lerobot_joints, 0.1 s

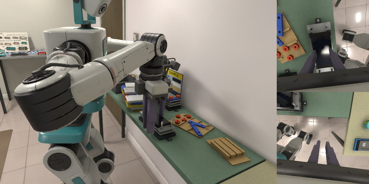R joints 84 85 -69 134 -79 101 35, 299 -335 176, 0 0 -100, 26 -97 0, 20. L joints 85 2 -93 91 85 -87 -160, 383 -65 68, 0 0 -100, -94 -35 0, 45. Torso joints 345. Base. Camera 211 -837 500, 10 92 -37, 100 -9 2
{"right_j1.pos": 84.4, "right_j2.pos": 84.9, "right_j3.pos": -68.9, "right_j4.pos": 134.2, "right_j5.pos": -79.5, "right_j6.pos": 101.4, "right_j7.pos": 35.4, "right_grip.pos": 15, "left_j1.pos": 85.4, "left_j2.pos": 2.4, "left_j3.pos": -92.7, "left_j4.pos": 91.5, "left_j5.pos": 85.4, "left_j6.pos": -87.1, "left_j7.pos": -160.3, "left_grip.pos": 35, "t1.pos": 344.5, "forward.pos": 0.0, "left.pos": 0.0, "turn_left.pos": 0.0}

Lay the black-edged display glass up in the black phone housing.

{"right_j1.pos": 84.4, "right_j2.pos": 84.8, "right_j3.pos": -68.9, "right_j4.pos": 134.1, "right_j5.pos": -79.5, "right_j6.pos": 101.5, "right_j7.pos": 35.4, "right_grip.pos": 15, "left_j1.pos": 85.3, "left_j2.pos": 2.4, "left_j3.pos": -92.8, "left_j4.pos": 91.1, "left_j5.pos": 85.3, "left_j6.pos": -87.0, "left_j7.pos": -160.7, "left_grip.pos": 35, "t1.pos": 344.4, "forward.pos": 0.0, "left.pos": 0.0, "turn_left.pos": 0.0}
